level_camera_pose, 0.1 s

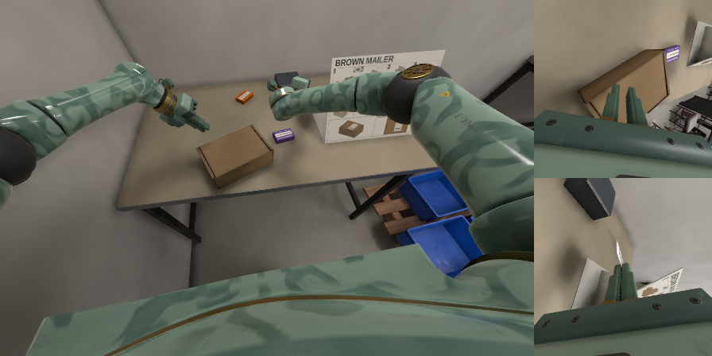R 142 394 608, 45 35 82, 16 -94 31, 0. L -215 430 464, 51 84 18, 86 -50 -11, 12. Base. Camera 1350, 0 85 52, 100 0 0
R536598402545535582516406531000 L446608366551584518586450489012 B500500500

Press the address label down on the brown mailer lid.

R532598398541534585514406531000 L447607366550585518587453484015
